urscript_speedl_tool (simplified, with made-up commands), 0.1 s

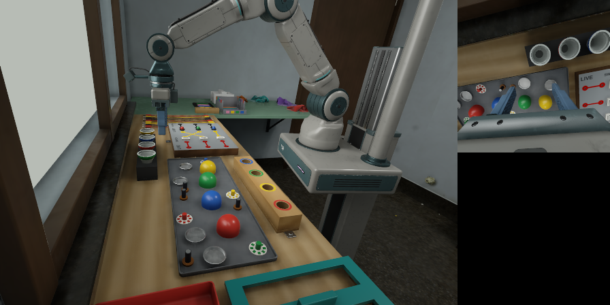R -184 229 713, 1 100 1, -17 -1 99, 70. Camera 408, 3 39 92, 100 -8 0

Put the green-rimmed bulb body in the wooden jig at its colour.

speedl(in_tool([0.169, 0.072, 0.132, 0.00, -0.09, -0.12]), a=5)
rq_move(93)
